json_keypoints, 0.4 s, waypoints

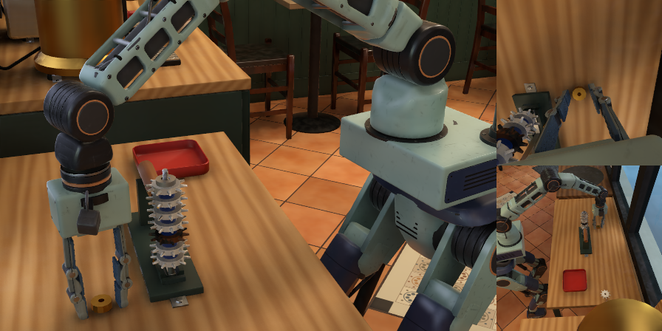R 644 63 22, 0 0 -100, 100 -5 0, 45. Base. Camera 861 851 592, -46 -78 -42, -86 51 0
{"arm": {"points": [644.6, 63.2, 142.0, 611.9, 64.7, 22.1, 676.8, 61.6, 22.0]}, "base": [0.0, 0.0, 0.000]}

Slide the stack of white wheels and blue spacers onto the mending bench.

{"arm": {"points": [644.6, 63.3, 161.8, 611.9, 64.7, 41.9, 676.8, 61.6, 41.8]}, "base": [-0.2, 0.1, 0.000]}
